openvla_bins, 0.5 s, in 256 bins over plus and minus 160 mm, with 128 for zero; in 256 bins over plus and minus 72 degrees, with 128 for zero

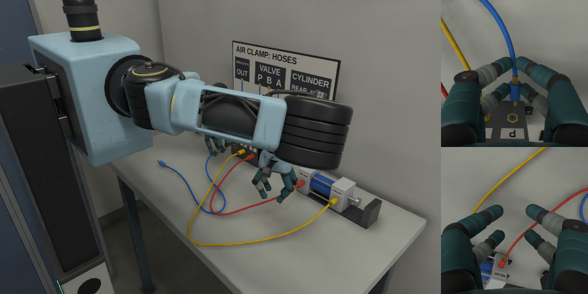R 143 121 833, 3 87 48, -90 -19 39, 25, tips 18 -20 131, 19 21 131, -19 21 131, -19 -21 131. L -13 12 1181, -1 89 46, -66 -36 66, 1, tips 19 8 132, 19 -9 132, -19 -11 130, -19 13 130. Base. Camera 645, -3 -87 -48

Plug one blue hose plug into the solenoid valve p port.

128 128 128 128 128 128 58 128 128 128 128 128 128 128 128 128 128 128 128 131 130 131 128 129 128 0 128 128 128 128 128 128 128 128 128 128 128 128 128 128 128
